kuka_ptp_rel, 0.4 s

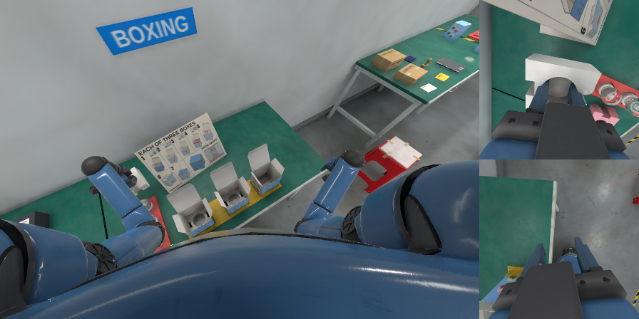R joints 43 3 110 0 -98 7, 384 -502 177, 18 -17 -97, -77 -64 -3, 60. L joints 37 13 98 3 -104 -91, 455 480 180, 14 4 -99, -81 -57 -13, 39. Torso joints 751. Base. Camera 97 -8 910, 50 -6 -87, -12 -99 0

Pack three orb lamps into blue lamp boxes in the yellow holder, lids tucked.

R: PTP_REL {A1 -0.01, A2 0.03, A3 -0.06, A4 -0.01, A5 0.02, A6 0.01}
L: PTP_REL {A1 -4.71, A2 -9.66, A3 23.12, A4 5.72, A5 -6.41, A6 23.95}
L: GRIP(44.3)
